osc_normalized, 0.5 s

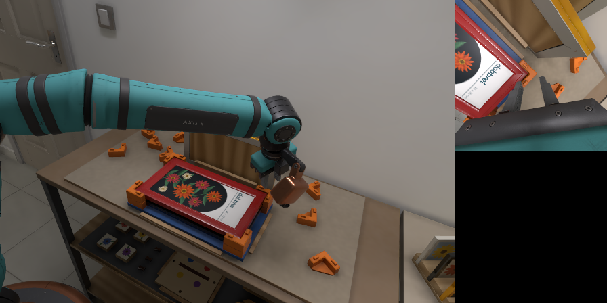R 606 -537 136, 27 -1 -96, 81 -54 23, 35. Camera -10 -648 645, 76 31 -57, 42 -90 8

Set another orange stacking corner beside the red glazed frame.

[0.539, -0.469, -0.181, 0.011, 0.261, -0.012, 0.36]
